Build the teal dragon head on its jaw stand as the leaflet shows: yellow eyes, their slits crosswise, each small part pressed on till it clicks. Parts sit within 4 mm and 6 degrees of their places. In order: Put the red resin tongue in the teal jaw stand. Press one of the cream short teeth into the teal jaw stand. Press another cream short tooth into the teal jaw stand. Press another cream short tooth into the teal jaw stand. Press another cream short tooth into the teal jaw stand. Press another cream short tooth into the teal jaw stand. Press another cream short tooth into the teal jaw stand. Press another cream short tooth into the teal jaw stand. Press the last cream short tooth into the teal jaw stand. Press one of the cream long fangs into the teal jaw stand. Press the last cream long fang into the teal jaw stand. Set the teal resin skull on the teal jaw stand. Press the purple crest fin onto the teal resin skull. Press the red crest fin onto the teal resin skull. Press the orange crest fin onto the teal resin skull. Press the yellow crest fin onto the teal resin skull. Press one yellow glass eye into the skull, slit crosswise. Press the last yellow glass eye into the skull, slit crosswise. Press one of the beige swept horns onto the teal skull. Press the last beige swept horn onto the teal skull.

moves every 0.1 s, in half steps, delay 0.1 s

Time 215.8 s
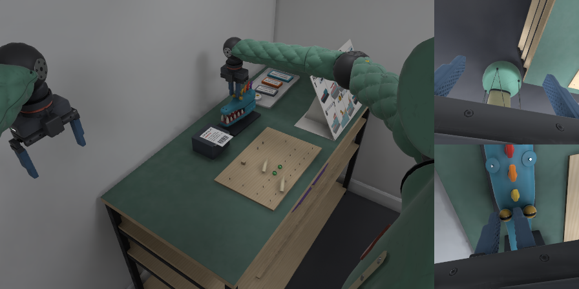C540 R506712583500600500582500443020e596636494 L405627392500600500558500581110e398588266

R532462436493494505500
R544478412491492509500
R549494404488490510500
R548504402486490512500
R546512402486488514500e573498489
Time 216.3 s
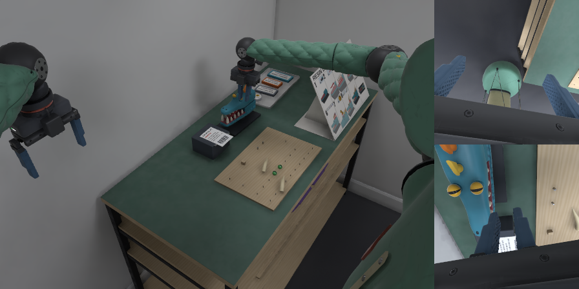C540 R516707563493600493586502450020e620632494 L406627392500600500558500581110e398587266

R546516402484488514500e567494488
R546516402482488511500
R546520400482486511500
R546522400482486513500
R546524402482488513500
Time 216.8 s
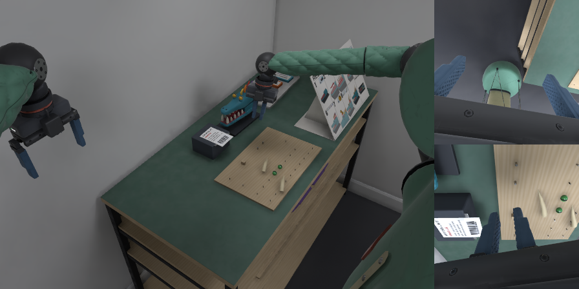C540 R529713535483596476592507460020e647628488 L405627392500600500558500581110e398588266

R546528400482486513500
R541528403482486511500
R541532405482488511500
R539536405482488511500
R537538407484488510500
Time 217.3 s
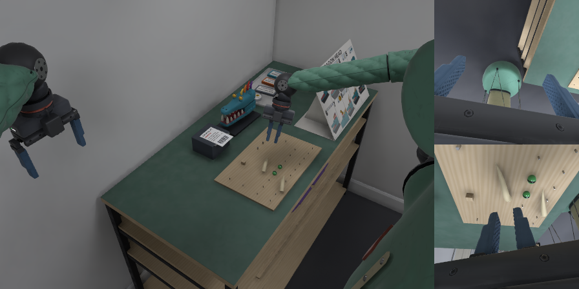C540 R540723509476588459595512470020e661625483 L405627392500600500558500581110e398588266

R537542407485488508500
R530546412485490508500
R525552417487492506500
R516546436491494505500
R507532459495496503500e481518507
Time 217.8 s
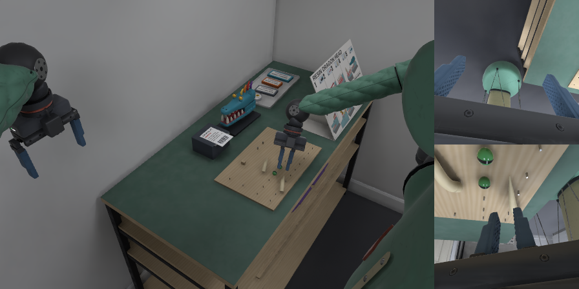C540 R547735488475581448596514476020e664625481 L405627392500600500558500581110e398588266

R502516476
hold
hold
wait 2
R500498498
R500500498
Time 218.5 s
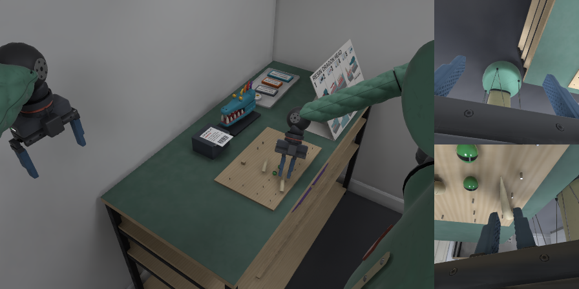C540 R547739484475580446596515477020e664626481 L405627392500600500558500581110e398588266

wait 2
R500496498
hold
R498498498500500500503
R497508491
R494518485
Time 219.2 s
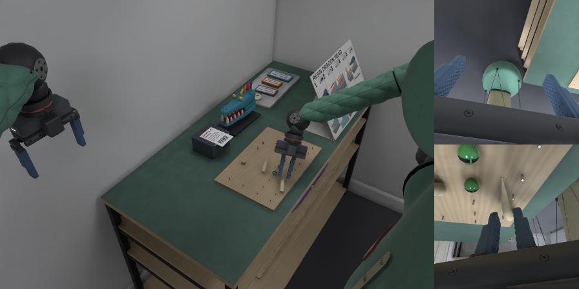C540 R547740484475580446596515477023e663627481 L405627392500600500558500581110e398588266

R494518485502500498500
R496514487
R497506491
hold
hold
